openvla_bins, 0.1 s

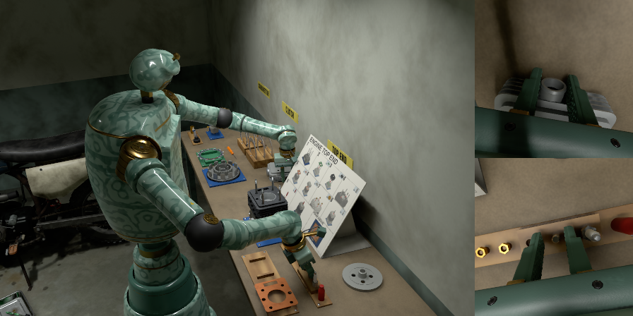R 225 350 1351, 41 77 49, 28 41 -87, 26. L 222 92 1911, 7 89 45, -100 7 1, 30. Base. Camera 976, -6 -89 -45

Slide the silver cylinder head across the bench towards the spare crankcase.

128 128 128 128 128 128 60 117 130 125 129 143 135 45 128 128 128
